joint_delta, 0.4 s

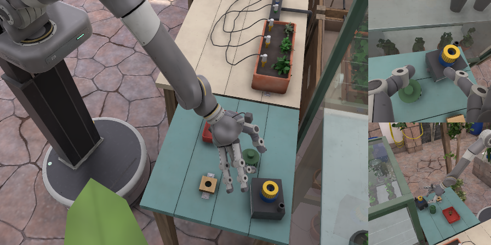R joints -4 56 0 89 11 -16 86, 871 52 136, 76 3 -65, 7 -100 3, 56, tips 0 -41 176, 30 124 158, 0 39 178, -30 123 158. Torso joints 862. Camera 978 -438 947, -36 48 -80, 84 54 -5

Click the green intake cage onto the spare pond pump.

R520495556609516342537501t500500500i500500500m500500500r500501499
